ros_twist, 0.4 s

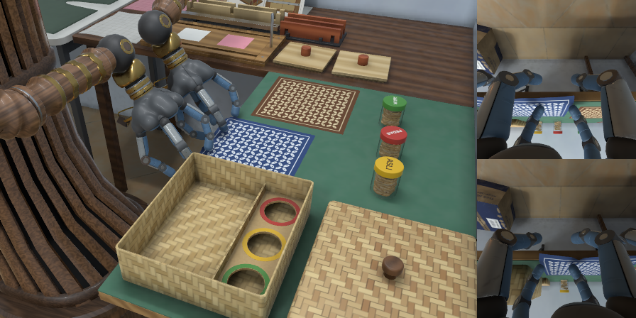R 464 -39 1, 56 -3 -83, 62 67 40, 85, tips 0 -52 179, 52 0 179, 0 52 179, -52 0 179. L 473 128 0, 56 -3 -83, -55 74 -39, 85, tips 0 52 179, 52 0 179, 0 -52 179, -52 0 179. Base. Camera 856 -828 648, -26 76 -60, 95 32 0

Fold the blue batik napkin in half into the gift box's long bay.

right_twist: {linear: {x: 0.087, y: -0.007, z: -0.007}, angular: {x: -0.01, y: -0.17, z: 0.01}}
right_gripper: {position: 0.085}
right_thumb: {thumb_x: 0.000, thumb_y: 0.002, thumb_z: 0.000}
right_index: {index_x: 0.000, index_y: 0.000, index_z: 0.000}
right_middle: {middle_x: 0.000, middle_y: 0.000, middle_z: 0.000}
right_ring: {ring_x: 0.004, ring_y: 0.001, ring_z: 0.001}
left_twist: {linear: {x: 0.085, y: -0.003, z: -0.008}, angular: {x: -0.02, y: -0.16, z: 0.00}}
left_gripper: {position: 0.084}
left_thumb: {thumb_x: 0.000, thumb_y: 0.000, thumb_z: 0.000}
left_index: {index_x: -0.003, index_y: 0.000, index_z: 0.000}
left_middle: {middle_x: -0.001, middle_y: 0.004, middle_z: 0.000}
left_ring: {ring_x: 0.003, ring_y: -0.002, ring_z: 0.000}
cmd_vel: {linear: {x: 0.000, y: 0.000}, angular: {z: 0.000}}
